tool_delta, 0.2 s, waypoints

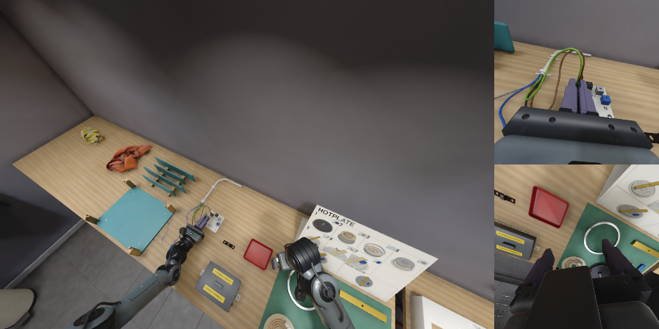R 149 706 64, 0 100 0, 99 0 14, 94. L -219 876 283, 46 20 87, 88 0 -47, 7. Base. Camera 918, 0 81 59, 100 0 0

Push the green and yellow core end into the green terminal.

R500500500 L501500499499500500508 B500500500
